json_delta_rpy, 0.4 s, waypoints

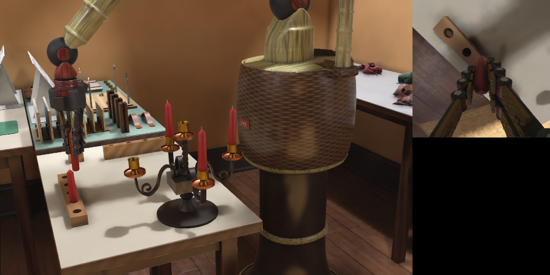R 745 -68 914, 1 0 -100, -74 67 -1, 18. Base. Camera 958 1288 1378, -41 -86 -32, -90 44 -3

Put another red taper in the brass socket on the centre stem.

{"arm": {"position": {"x": -81.3, "y": 98.1, "z": 89.9}, "rotation": {"roll": 0.1, "pitch": 0.7, "yaw": 0.0}, "grip": 0.00}, "base": {"forward": -0.1, "left": 0.0, "turn_left": 0.0}}
